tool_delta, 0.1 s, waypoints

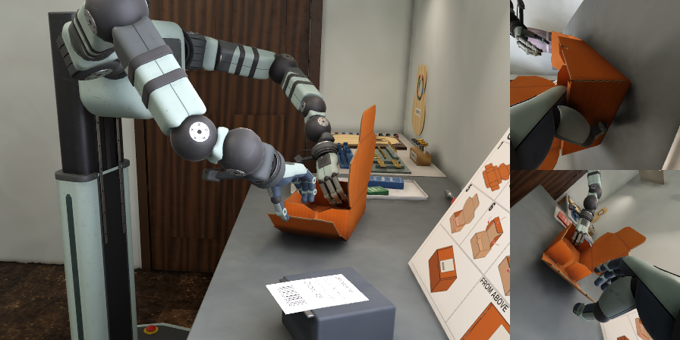R 70 279 836, 28 92 27, 53 -38 76, 52, tips 13 12 104, 17 87 105, 4 67 105, -10 68 102. L 208 370 1153, 46 87 -15, 30 1 95, 3, tips 12 -31 102, 20 -46 103, 4 -48 103, -10 -50 101. Base. Camera 390, 0 25 97, 100 -1 0

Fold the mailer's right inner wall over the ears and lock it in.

R501491506494502501492t499504500i500500500m500492500r499492500 L509502511499503500497t506472484i497513494m500507497r500502499 B500500500
